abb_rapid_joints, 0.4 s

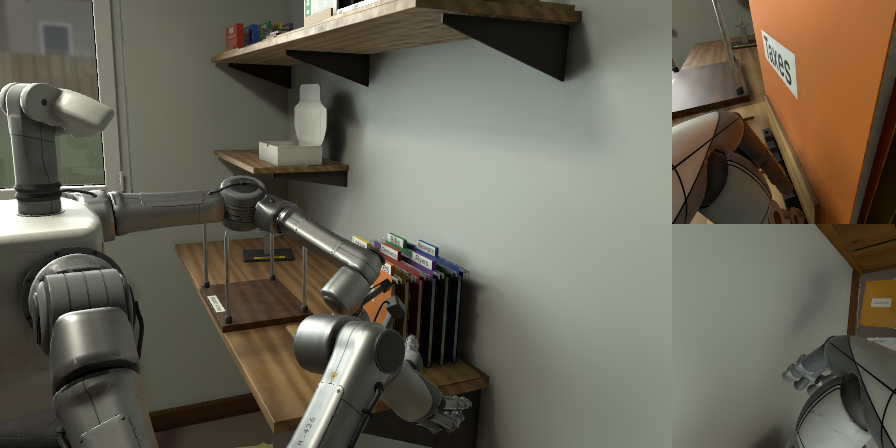R joints -2 54 27 130 -128 77 -37, 539 -406 213, 86 49 -17, 23 -66 -72, 104, tips 9 -10 133, 25 112 135, 7 113 135, -11 113 131. L joints 95 16 -94 69 -117 95 -17, 693 -19 74, 46 -8 -89, -17 -98 0, 6, tips 16 -35 134, 17 -66 135, 7 -47 80, -11 -43 71. Torso joints 740. Base. Camera -26 -978 619, 53 82 -22, 84 -54 2
T_ROB_R: MoveAbsJ [-2.2,53.9,27.0,129.7,-127.8,76.9,-37.1], vmax, fine, tool0;
T_ROB_R: g_MoveTo 103.7;
T_ROB_R: Set_thumb [8.8,-10.0,133.1];
T_ROB_R: Set_index [24.9,112.3,134.9];
T_ROB_R: Set_middle [6.5,112.7,135.3];
T_ROB_R: Set_ring [-11.4,113.1,131.3];
T_ROB_L: MoveAbsJ [94.8,15.8,-94.3,69.0,-117.1,94.8,-16.5], vmax, fine, tool0;
T_ROB_L: g_MoveTo 6.0;
T_ROB_L: Set_thumb [15.9,-34.5,134.0];
T_ROB_L: Set_index [16.6,-66.5,135.5];
T_ROB_L: Set_middle [7.1,-47.0,79.9];
T_ROB_L: Set_ring [-10.7,-43.5,71.2];
Set_torso [740.3];
Set_base [0.0,0.0,0.0];

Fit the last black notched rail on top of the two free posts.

T_ROB_R: MoveAbsJ [-2.3,53.9,27.0,129.6,-127.8,76.8,-37.2], vmax, fine, tool0;
T_ROB_R: Set_index [24.9,112.2,134.9];
T_ROB_R: Set_ring [-11.4,113.0,131.4];
T_ROB_L: MoveAbsJ [94.8,14.8,-94.2,67.9,-117.4,94.4,-16.6], vmax, fine, tool0;
T_ROB_L: g_MoveTo 5.3;
T_ROB_L: Set_thumb [16.0,-34.0,133.9];
T_ROB_L: Set_index [16.5,-66.6,135.2];
T_ROB_L: Set_middle [7.1,-47.1,80.0];
T_ROB_L: Set_ring [-10.7,-43.3,71.1];
